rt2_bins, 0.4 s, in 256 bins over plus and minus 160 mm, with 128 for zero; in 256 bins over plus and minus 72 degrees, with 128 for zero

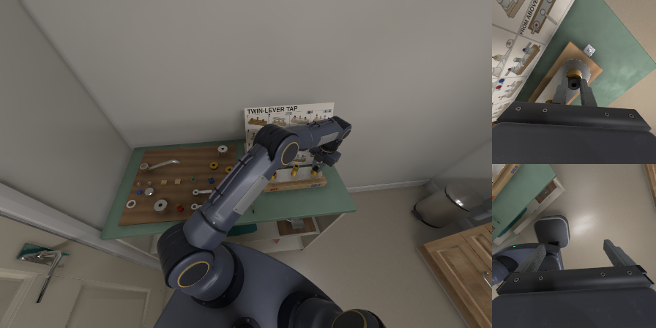R 331 -351 1286, 0 0 -100, 0 -100 0, 110. L 610 -54 955, 0 0 -100, -42 -91 0, 23. Base. Head 25 52. Camera 41 31 1584, 56 27 -78, 43 -90 0

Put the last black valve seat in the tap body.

0 128 128 128 128 128 128 0 128 128 127 128 128 128 254 128 128 128 128 128
